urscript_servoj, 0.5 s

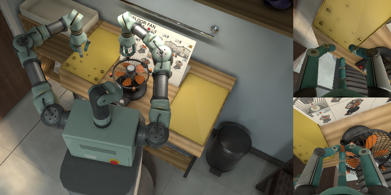R joints 103 -1 -98 55 -110 111 -6, 586 30 966, 0 0 -100, -91 -42 0, 8, tips 0 -12 146, 11 9 147, -8 5 146. L joints 110 43 -107 86 -110 107 -32, 548 289 959, 0 0 -100, 78 -62 0, 40, tips 0 28 147, 24 -14 146, -24 -14 146. Torso joints 288. Base. Camera -461 -213 2167, 54 6 -84, 18 -98 5
servoj([1.8051, -0.0153, -1.7159, 0.9559, -1.9257, 1.9310, -0.1078]) # right
rq_move(241) # right
set_thumb([0.000, -0.012, 0.146]) # right
set_index([0.011, 0.009, 0.147]) # right
set_middle([-0.008, 0.005, 0.146]) # right
servoj([1.9128, 0.7521, -1.8617, 1.5014, -1.9174, 1.8651, -0.5543]) # left
rq_move(184) # left
set_thumb([0.000, 0.028, 0.147]) # left
set_index([0.024, -0.014, 0.146]) # left
set_middle([-0.024, -0.014, 0.146]) # left
set_torso([0.288])
set_base([0.000, 0.000, 0.0000])

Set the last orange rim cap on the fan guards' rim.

servoj([1.7865, -0.0629, -1.7535, 0.8339, -1.9043, 1.9778, -0.2098]) # right
rq_move(255) # right
set_thumb([-0.001, -0.003, 0.142]) # right
set_index([-0.002, 0.002, 0.140]) # right
set_middle([0.001, 0.002, 0.142]) # right
set_middle([-0.023, -0.013, 0.146]) # left
